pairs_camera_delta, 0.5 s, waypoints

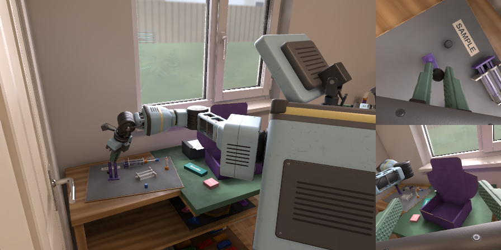R 576 -64 1039, -83 -14 54, 56 -25 79, 110. L -336 150 1180, -39 77 50, 45 -32 83, 17. Base. Camera 1484, 1 -93 -36

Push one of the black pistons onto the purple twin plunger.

L: position x=+0 y=+5 z=+2 grip=-17 | base forward=+0 left=+0 turn_left=+0.0
